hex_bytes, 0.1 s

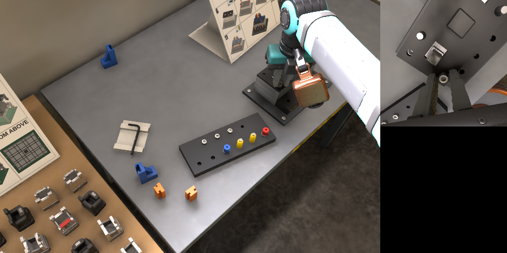R 253 726 617, 0 100 0, 100 0 4, 19. Camera 823, 0 84 54, 100 0 0

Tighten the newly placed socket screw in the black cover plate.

801800804800800800D49
